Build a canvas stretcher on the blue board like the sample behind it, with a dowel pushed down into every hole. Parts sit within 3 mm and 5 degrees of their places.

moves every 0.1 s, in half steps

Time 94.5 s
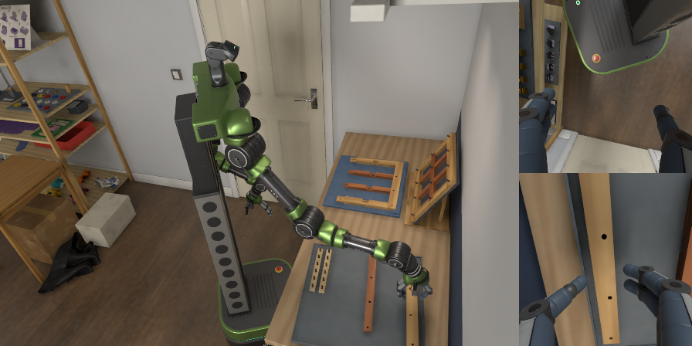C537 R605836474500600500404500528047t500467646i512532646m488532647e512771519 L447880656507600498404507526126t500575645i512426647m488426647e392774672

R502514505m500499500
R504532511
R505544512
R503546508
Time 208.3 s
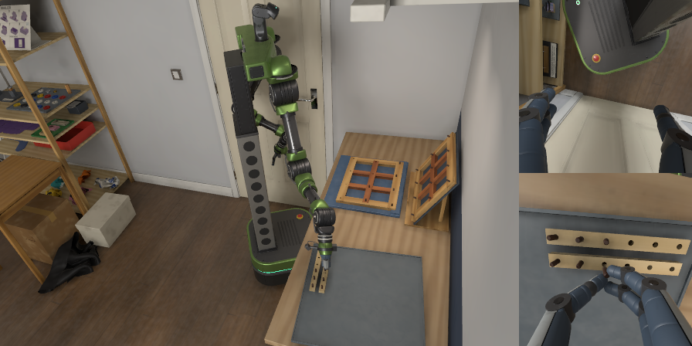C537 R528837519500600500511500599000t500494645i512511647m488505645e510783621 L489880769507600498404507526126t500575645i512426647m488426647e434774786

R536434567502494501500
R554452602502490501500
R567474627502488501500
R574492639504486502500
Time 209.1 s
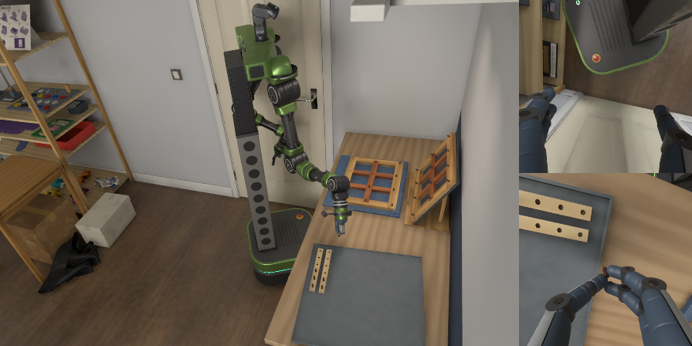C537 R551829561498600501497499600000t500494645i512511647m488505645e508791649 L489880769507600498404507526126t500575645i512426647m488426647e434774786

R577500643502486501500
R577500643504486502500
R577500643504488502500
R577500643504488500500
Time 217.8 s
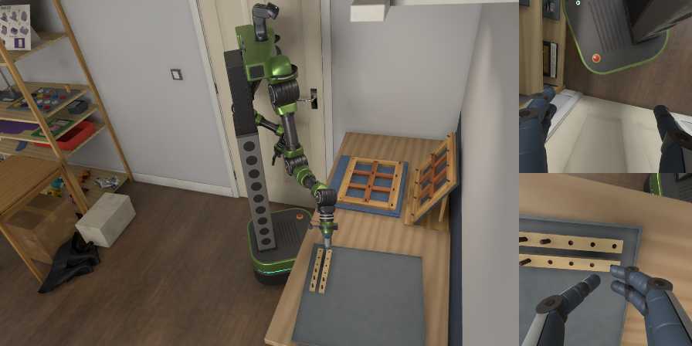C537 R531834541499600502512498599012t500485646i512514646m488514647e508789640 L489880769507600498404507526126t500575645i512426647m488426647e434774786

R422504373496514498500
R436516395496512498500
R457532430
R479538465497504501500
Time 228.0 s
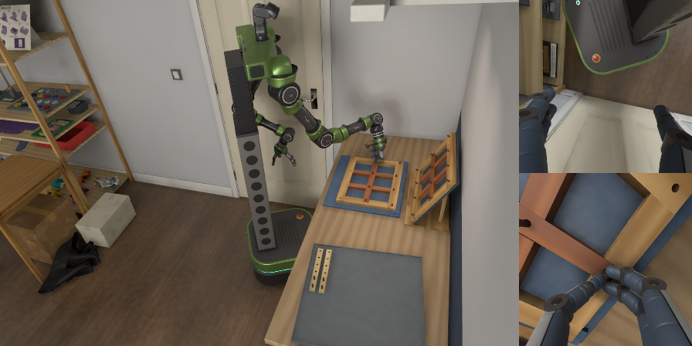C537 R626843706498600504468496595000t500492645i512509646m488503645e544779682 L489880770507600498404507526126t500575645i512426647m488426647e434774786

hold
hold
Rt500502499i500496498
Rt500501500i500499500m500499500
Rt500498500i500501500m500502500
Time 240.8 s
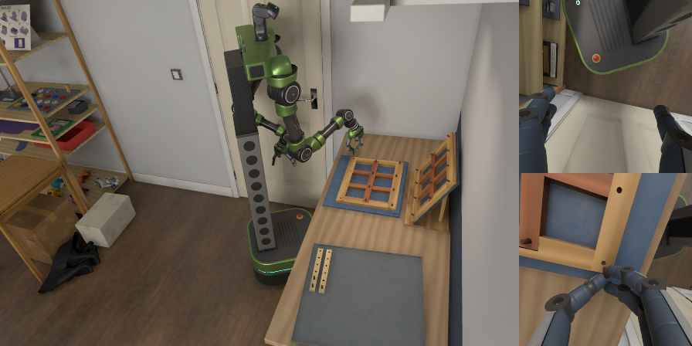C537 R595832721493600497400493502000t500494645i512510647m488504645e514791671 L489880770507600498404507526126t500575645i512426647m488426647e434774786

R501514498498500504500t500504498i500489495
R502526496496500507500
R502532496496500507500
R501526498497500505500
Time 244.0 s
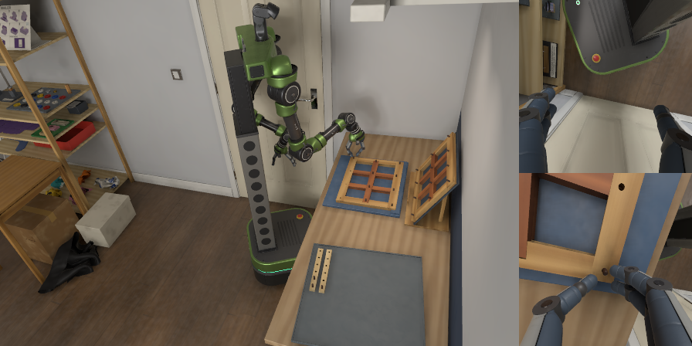C537 R595837719488599495401489504016t500481646i512514646m488514647e516790672 L489880770507600498404507526126t500575645i512426647m488426647e434774786

R466458419499524497500t500504499
R454476384500536496500
R444492361500542496500
R441498353498546495500
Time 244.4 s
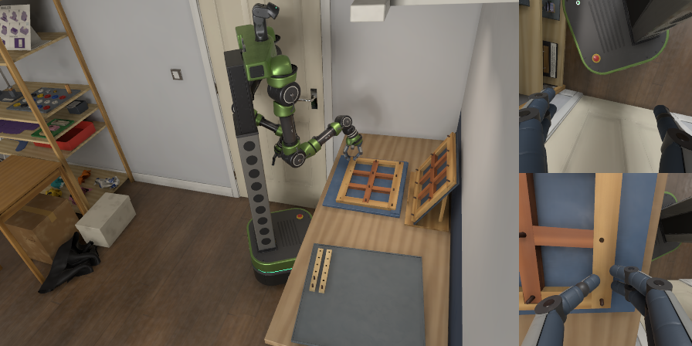C537 R587833700490599498404491525013t500484645i512514646m488514647e505792663 L489880770507600498404507526126t500575645i512426647m488426647e434774786

R441500353498546495500
R441500353497546496500
R442500356497544496500
R443500354499544497500
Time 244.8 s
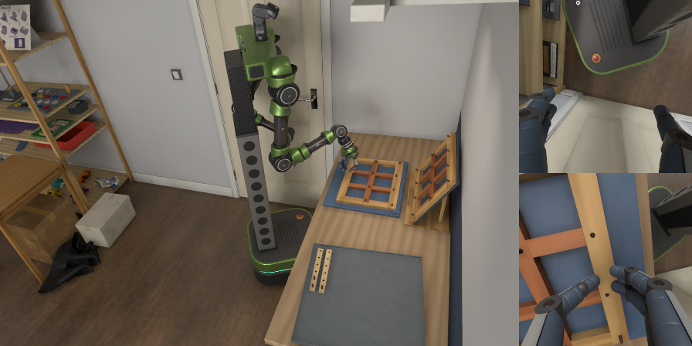C537 R577833674492600500414493550013t500484645i512514646m488514647e488791656 L489880770507600498404507526126t500575645i512426647m488426647e434774786

R443500354505546504500
R443500352512546512500
R443502352514546516500
R443502352514546513500
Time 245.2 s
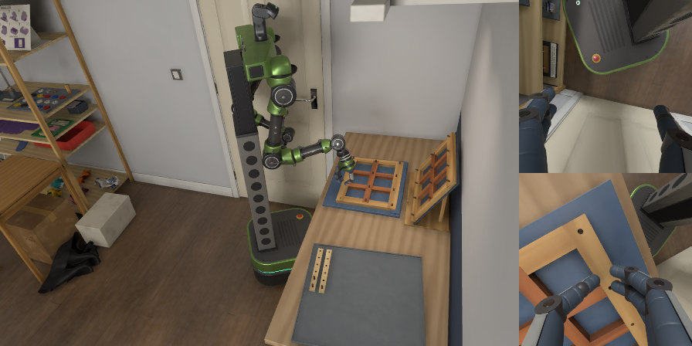C537 R567833648487599510432484571013t500484645i512514646m488514647e478789662 L489880770507600498404508526126t500575645i512426647m488426647e434774786

R443502352508546506500
R443500352503546499500
R443500352496546494500
R443500352490546493500
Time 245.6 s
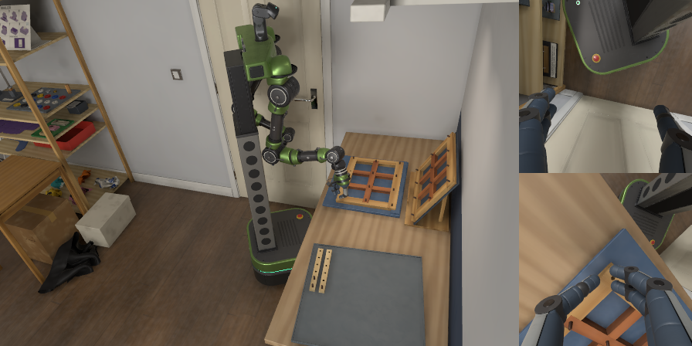C537 R557833623491598516454482587013t500484645i512514646m488514647e480789672 L489880770507600498404508526126t500575645i512426647m488426647e434774786

R443502352484546492500
R443502354478544494500
R443502354476544495500
R443500352475546497500
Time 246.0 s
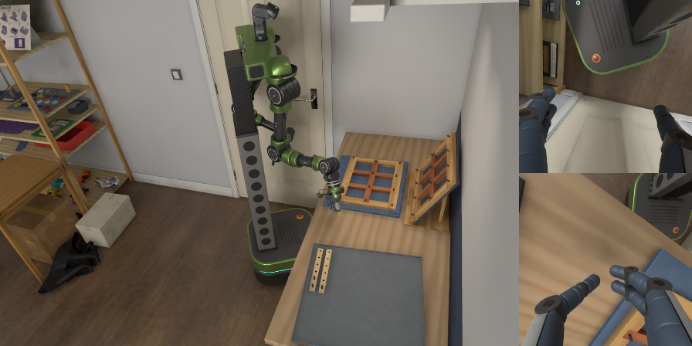C537 R547833598499600506479494598013t500484645i512514646m488514647e488790676 L489880770507600498404508526126t500575645i512426647m488426647e434774786

R444502350481546497500
R443502349489546499500
R443502349495546502500
R443500349497546501500
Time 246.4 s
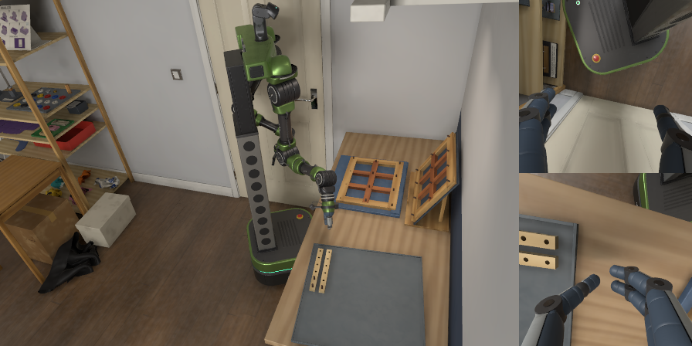C537 R537834572500600501507499600013t500484645i512514646m488514647e498792667 L489880770507600498404507526126t500575645i512426647m488426647e434774786

R444500350499546502500
R445498348499546502500
R445498348499546502500
R443498349497546501500
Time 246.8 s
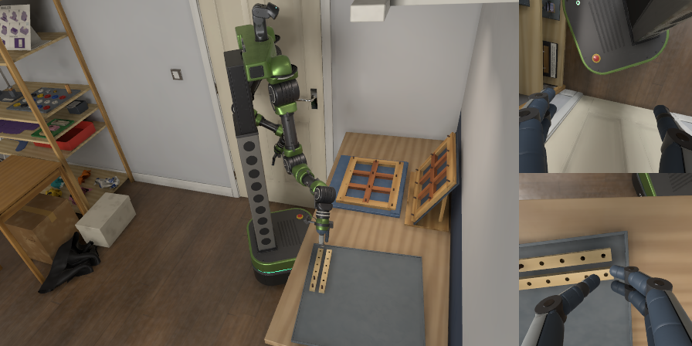C537 R527834546500600501534499594013t500484645i512514646m488514647e506791646 L489880769507600498404507526126t500575645i512426647m488426647e434774786

R442498351497546501500
R443498352497546501500
R445502357499544502500
R450508371499540502500
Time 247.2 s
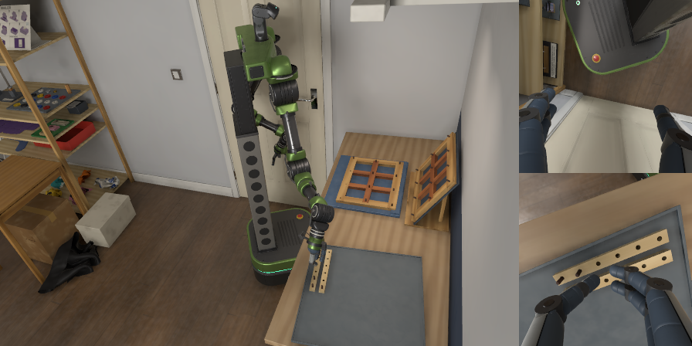C537 R518834521500600501558499581013t500484645i512514646m488514647e510783622 L489880769507600498404507526126t500575645i512426647m488426647e434774786

R464524406499528502500
R478536445497518501500
R492532476
hold
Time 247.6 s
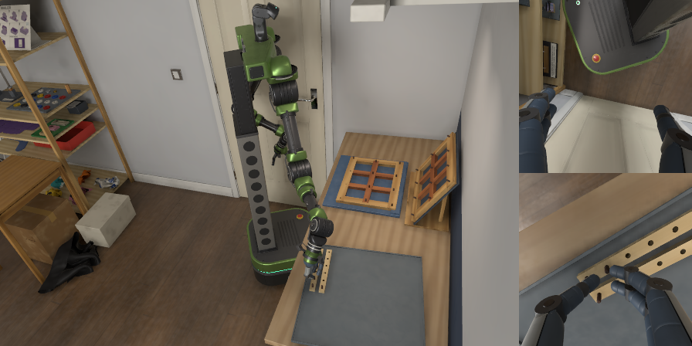C537 R514840510500600500567500575013t500484645i512514646m488514647e510776609 L489880769507600498404507526126t500575645i512426647m488426647e434774786

hold
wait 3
R501498503
hold
hold
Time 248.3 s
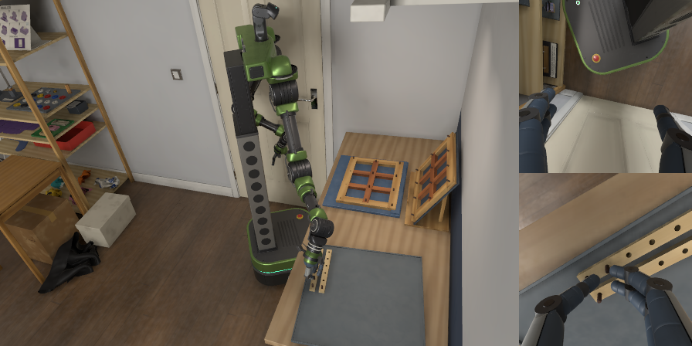C537 R514840510500600500566500575013t500484645i512514646m488514647e511776609 L489880769507600498404507526126t500575645i512426647m488426647e434774786

hold
R503508504
R505518504
R505524504
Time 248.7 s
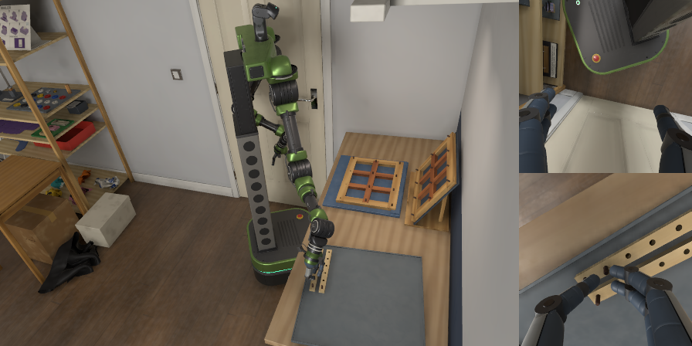C537 R514842511500600500566500575013t500484645i512514646m488514647e511776609 L489880769507600498404507526126t500575645i512426647m488426647e434774786

R503522504
R501514503
hold
hold
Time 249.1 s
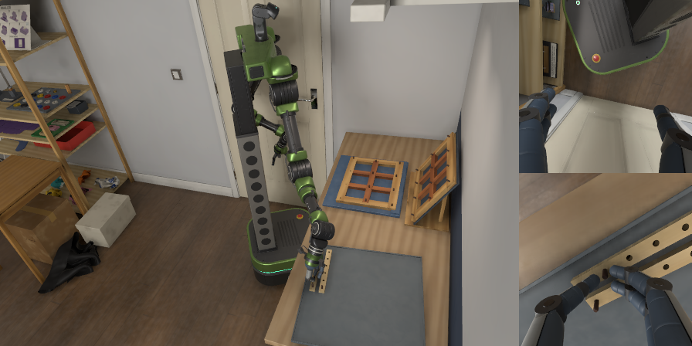C537 R515844511500600500566500575013t500484645i512514646m488514647e511775608 L489880769507600498404507526126t500575645i512426647m488426647e434774786

hold
Rt500504500i500496500m500496500
Rt500505500m500495500
Ri500495500m500495500
Rt500505500i500495500m500495500
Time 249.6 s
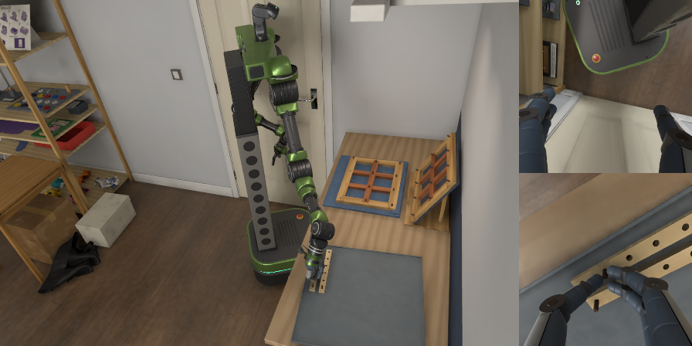C537 R515844511500600500566500575004t500489645i512510647m488509647e511775608 L489880769507600498404507526126t500575645i512426647m488426647e434774786

Rt500505500i500495500m500495500
Rt500501500i500499500m500499500
Rt500502498i500497498m500499499
Rt500505497i500494497m500497498
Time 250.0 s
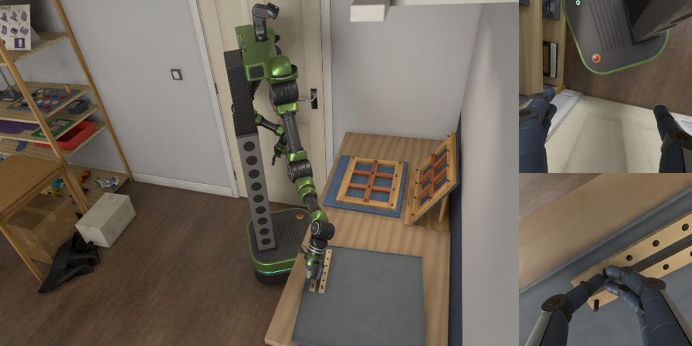C537 R515844511500600500566500575000t500491645i512509647m488506646e511775608 L489880769507600498404507526126t500575645i512426647m488426647e434774786

Rt500506497m500496498
R500486500t500506498i500494498
R502472501t500505498i500493497
R501456503500498500500
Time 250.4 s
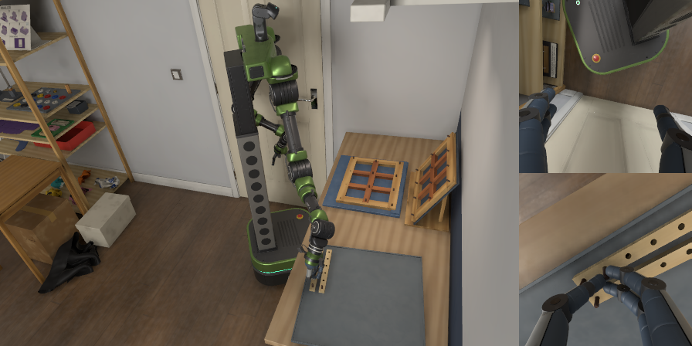C537 R515842511500600500566500575000t500492644i512509647m488504645e511775608 L489880769507600498404507526126t500575645i512426647m488426647e434774786

R502446510500496500500m500498499
R512436535500488500500
R527434567500480500500
R542452605500468500500
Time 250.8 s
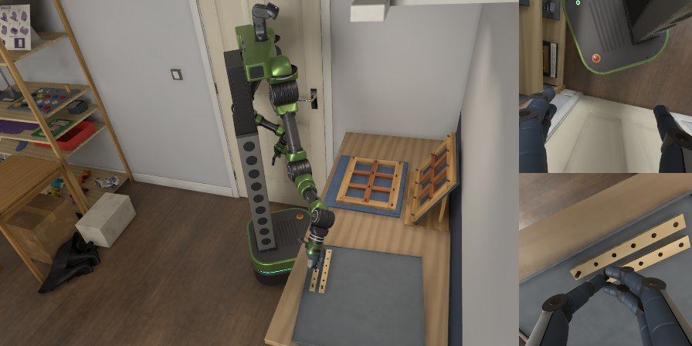C537 R517831517500600500560500580000t500492644i512509647m488503644e511779615 L489880769507600498404507526126t500575645i512426647m488426647e434774786

R553474633500458500500
R557492648502454501500
R558498653502452501500
R558500653502452501500
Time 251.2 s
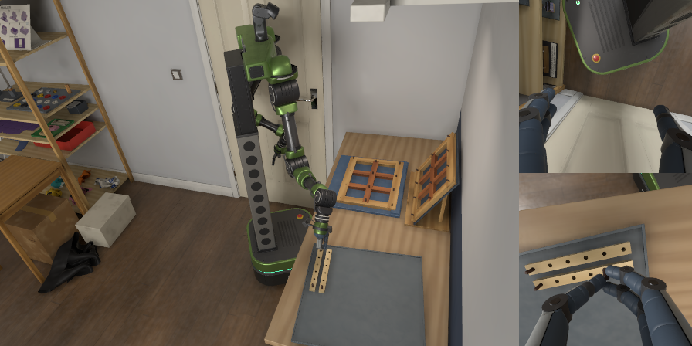C537 R527830542499600499537501593000t500492644i512509647m488503644e509789637 L489880769507600498404507526126t500575645i512426647m488426647e434774786

R558500653501452498500
R559500652501452498500
R559500652501452498500
R557500651502452501500
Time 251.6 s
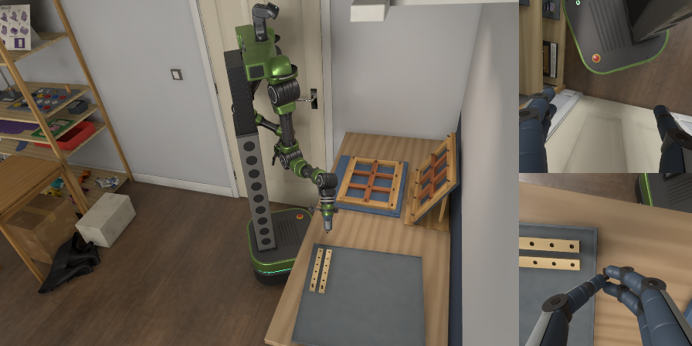C537 R537830569499600499509501600000t500492644i512509647m488503644e502792660 L489880769507600498404507526126t500575645i512426647m488426647e434774786

R557502651503452499500
R557502651504452500500
R558502649509452500500
R560502650514452503500
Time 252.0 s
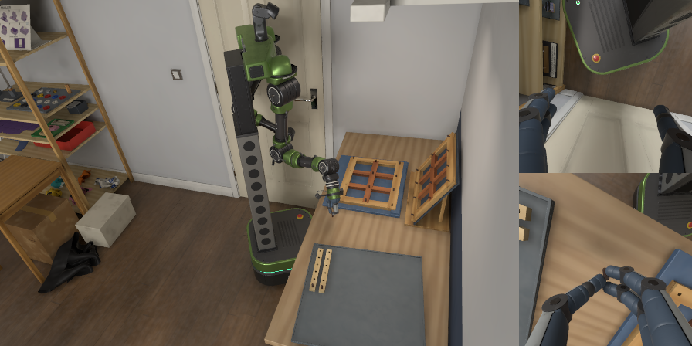C537 R548830595499600501480499598000t500492644i512509647m488503644e491791674 L489880770507600498404507526126t500575645i512426647m488426647e434774786

R561502648520452505500
R561502648521452508500
R561502648520452510500
R560502650513452509500
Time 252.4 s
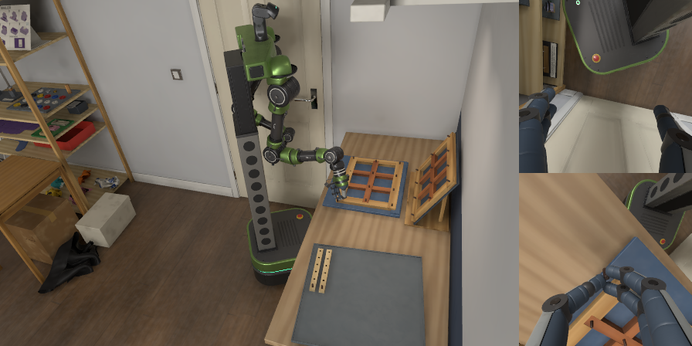C537 R558830621491599510453487588000t500492644i512509647m488503644e482789674 L489880770507600498404507526126t500575645i512426647m488426647e434774786

R560502650508452506500
R559502652502452501500
R559502652497452496500t500504499i500492497m500499500
R559502652491452491500
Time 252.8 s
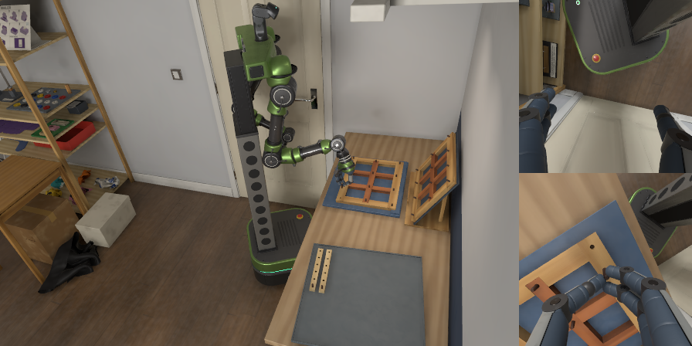C537 R568830647488599506430487571000t500492645i512509647m488503645e478789664 L489880770507600498404507526126t500575645i512426647m488426647e434774786

R559502652490452488500
R559502652494452490500
R559502652498452495500
R559502647503452499500
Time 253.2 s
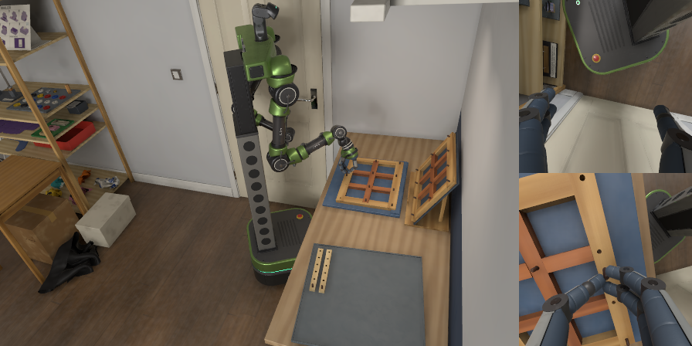C537 R578830673492600499413494548000t500492645i512509647m488503645e485791657 L489880770507600498404507526126t500575645i512426647m488426647e434774786

R556504639504456502500
R546510611504464502500
R532514580504476502500
R516512544
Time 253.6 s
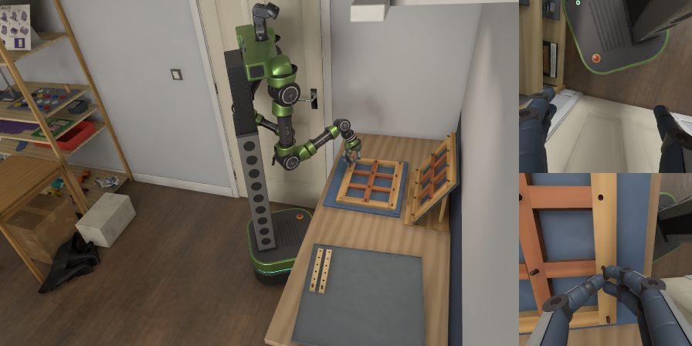C537 R585832691491600498405492530000t500492645i512509647m488503645e497792659 L489880770507600498404507526126t500575645i512426647m488426647e434774786

R506506519502494501500
hold
hold
hold
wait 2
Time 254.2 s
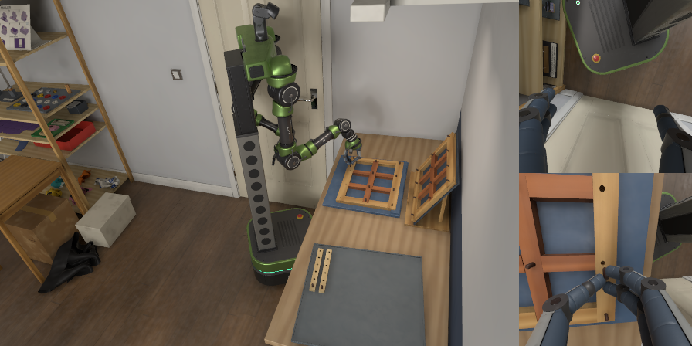C537 R586832692490600498404491528000t500492645i512509647m488503645e499792660 L489880770507600498404507526126t500575645i512426647m488426647e434774786

R501502498
hold
hold
hold
R497512496501500498500i500491496
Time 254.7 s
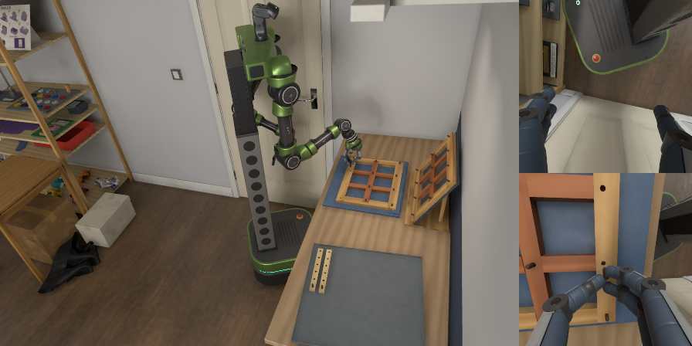C537 R586832692491600498404491528000t500492645i512509647m488503645e499792660 L489880770507600498404507526126t500575645i512426647m488426647e434774786

R498526495
R498532495503500499500
R499528497
R499522497
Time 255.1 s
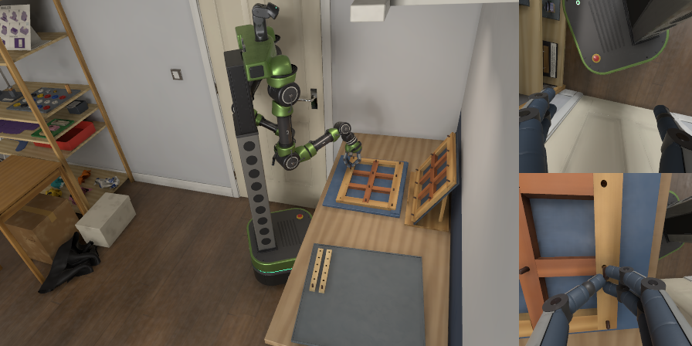C537 R586837692491600499404492528000t500492645i512508646m488503645e497792659 L489880770507600498404507526126t500575645i512426647m488426647e434774786

R498518499501500498500
R498512499
hold
hold
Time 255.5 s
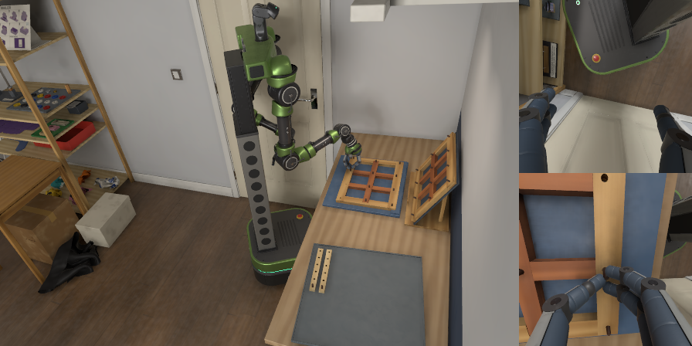C537 R586839692492600500404492528000t500492645i512508646m488503645e497792659 L489880770507600498404507526126t500575645i512426647m488426647e434774786

hold
R500506500
R500512500
R500518500
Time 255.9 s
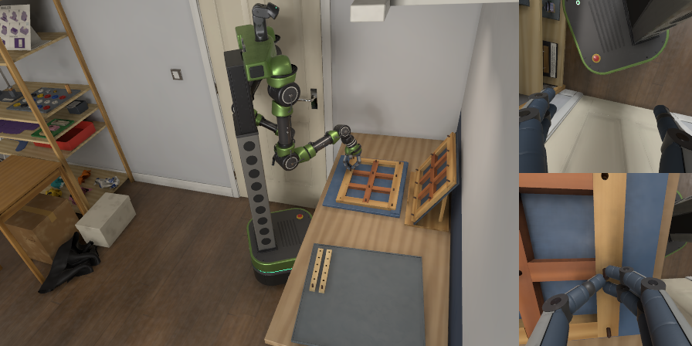C537 R586841692492600500404492528000t500492645i512508646m488503645e496792659 L489880770507600498404507526126t500575645i512426647m488426647e434774786

R500518500
hold
hold
hold
R499500497
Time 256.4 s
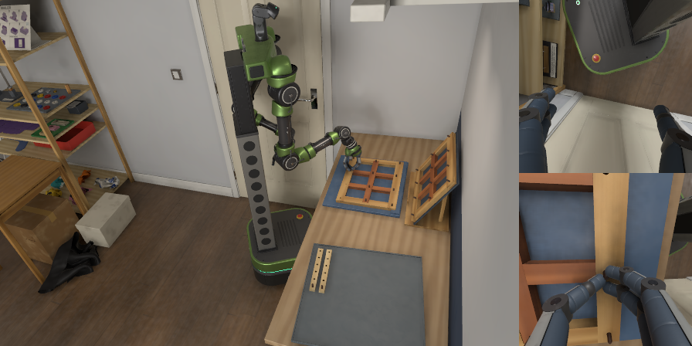C537 R586843692492600500404492528000t500492645i512508646m488503645e496792659 L489880770507600498404507526126t500575645i512426647m488426647e434774786

hold
Rt500504499i500493498
Rt500501500i500498499
Rt500499500i500501500m500501500
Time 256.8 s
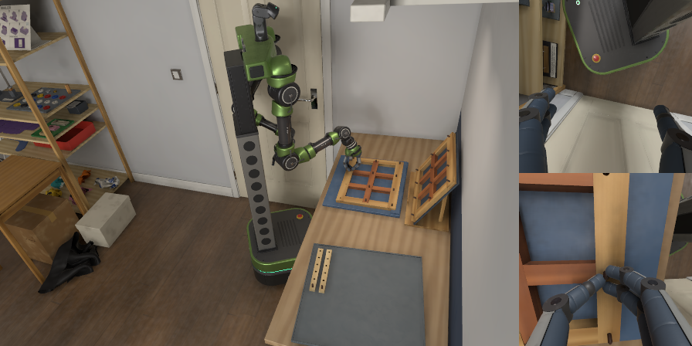C537 R586843692492600500404492528000t500491645i512509647m488503645e496792659 L489880770507600498404507526126t500575645i512426647m488426647e434774786

Rt500498500i500502500m500503500
Rt500496499i500503499m500504500
Rt500495499i500504499m500505500
Rt500495500i500504500m500507501
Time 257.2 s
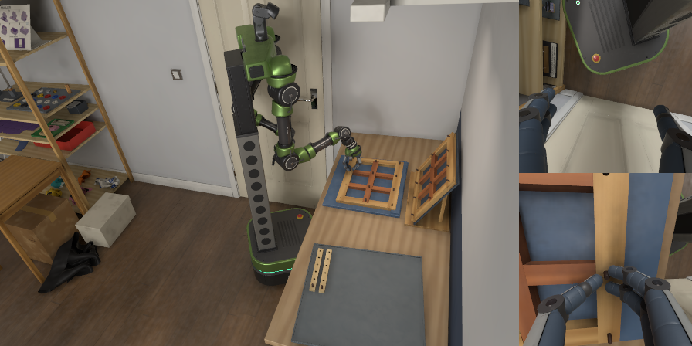C537 R586843692492600500404492528006t500487645i512513646m488507645e496792659 L489880770507600498404507526126t500575645i512426647m488426647e434774786

Rm500507502
R500498500
R500484500m500503501
R500468496500502500500m500502500
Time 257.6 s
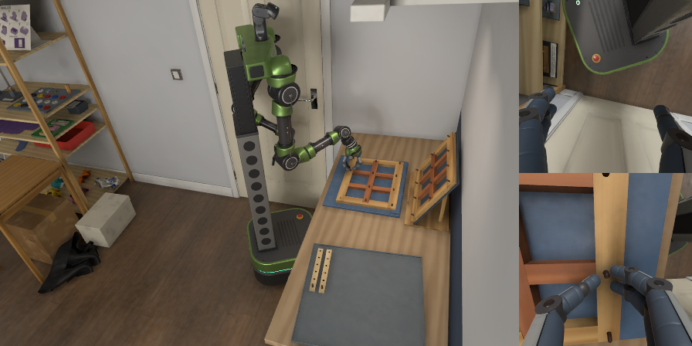C537 R586841692492600500404492528012t500485645i512515647m488513646e496792659 L489880770507600498404507526126t500575645i512426647m488426647e434774786

R498450477500508500500
R497444447500514500500m500501500
R498458403499526497500
R498478368499536497500
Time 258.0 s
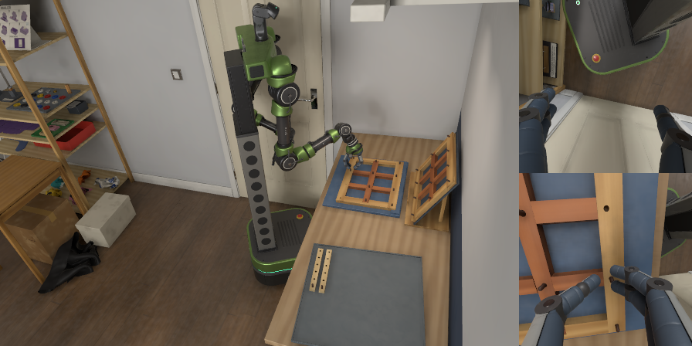C537 R586833681493600501408493538012t500485645i512515647m488514646e495792658 L489880770507600498404507526126t500575645i512426647m488426647e434774786

R496494344499542497500
R495498337499544497500
R496500335499544497500
R496500335496544498500
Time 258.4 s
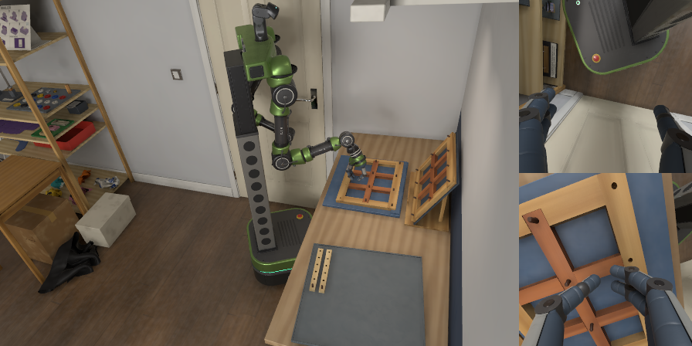C537 R586833653494600503421494560012t500485645i512515647m488514646e490791660 L489880770507600498404507526126t500575645i512426647m488426647e434774786

R496502335496544498500
R496500335496544498500
R487500336497544496500
R477500337496540498500
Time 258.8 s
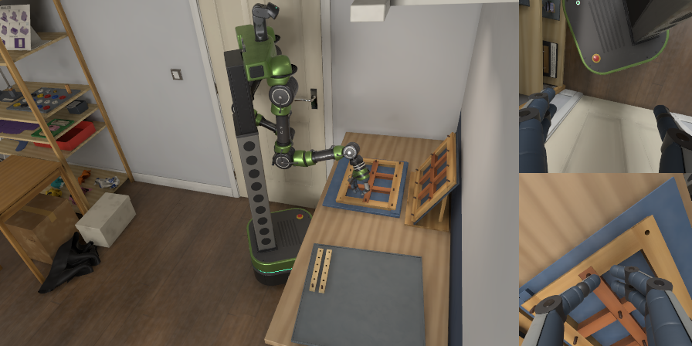C537 R584833624496600504439495579012t500485645i512515647m488514646e494792663 L489880770507600498404507526126t500575645i512426647m488426647e434774786

R458502341496536498500
R443502347496530498500
R428502351496528498500
R425500354496526498500
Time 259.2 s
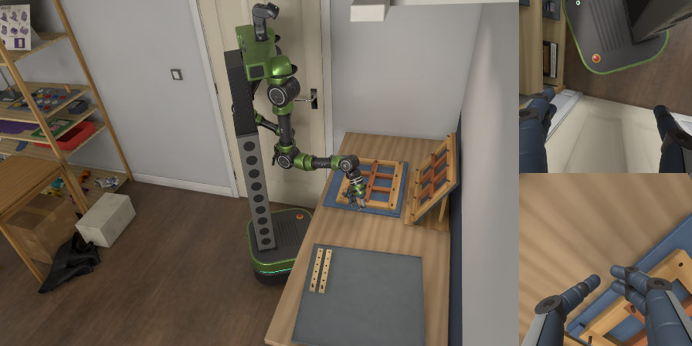C537 R574833598498600504455496589012t500485645i512515647m488514646e499792663 L489880769507600498404507526126t500575645i512426647m488426647e434774786

R423500353496526500500
R423502353496524500500
R423502353497524501500
R420502354497524501500
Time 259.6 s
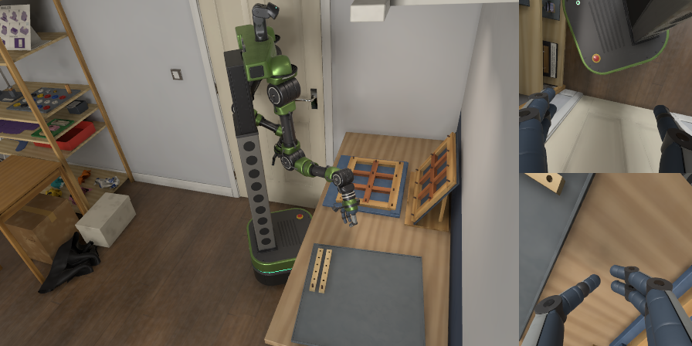C537 R561833572499600503469497595012t500485645i512515647m488514646e504792657 L489880769507600498404507526126t500575645i512426647m488426647e434774786

R420500354498524499500
R420500354496526498500
R422500355496526500500
R422500355496526500500
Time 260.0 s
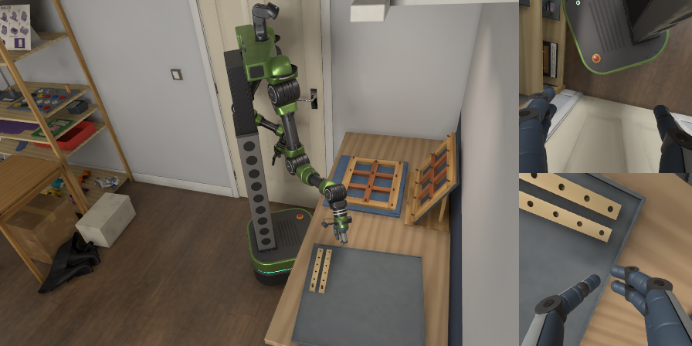C537 R547834547500600502484498599012t500485645i512515647m488514646e509790644 L489880769507600498404507526126t500575645i512426647m488426647e434774786

R422500355497524501500
R422500355497524501500
R422500355497524501500
R423500357497524501500
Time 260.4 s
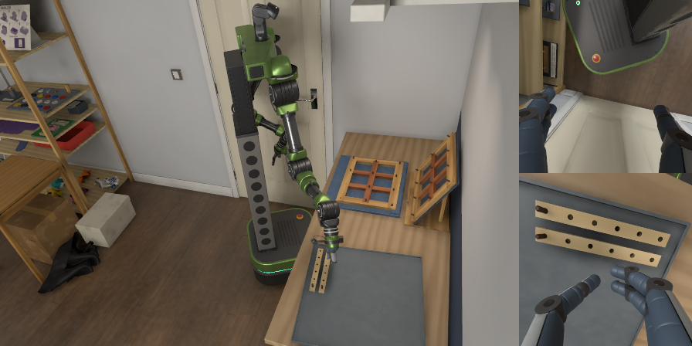C537 R533834521500600502498498600012t500485645i512515647m488514646e511784625 L489880769507600498404507526126t500575645i512426647m488426647e434774786

R424502360496524500500
R429508372496522500500
R448524406496516500500
R470538443498510499500
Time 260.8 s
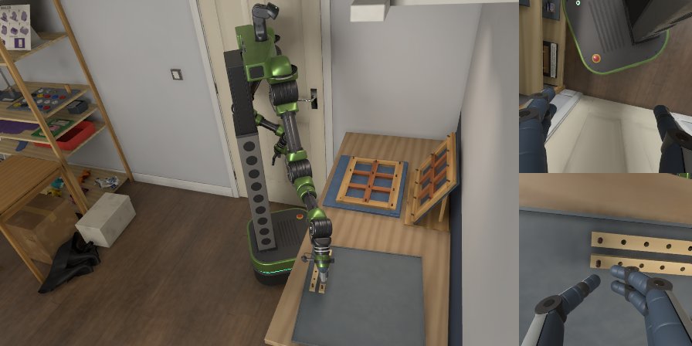C537 R522837501500600501510499599013t500485645i512515647m488514646e510773604 L489880769507600498404507526126t500575645i512426647m488426647e434774786

R489534477
hold
hold
hold
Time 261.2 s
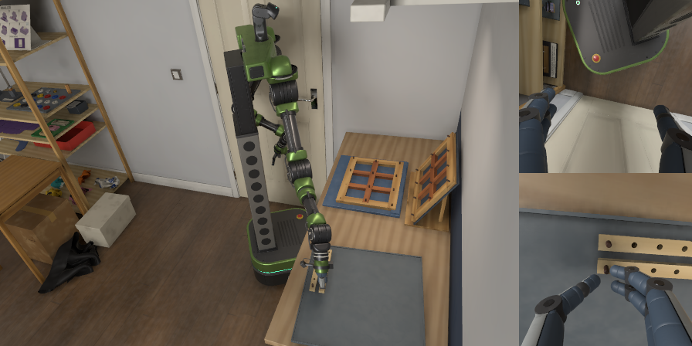C537 R521840499501600500511499599013t500485645i512515647m488514646e510769601 L489880769507600498404507526126t500575645i512426647m488426647e434774786

hold
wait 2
R500498504
hold
hold
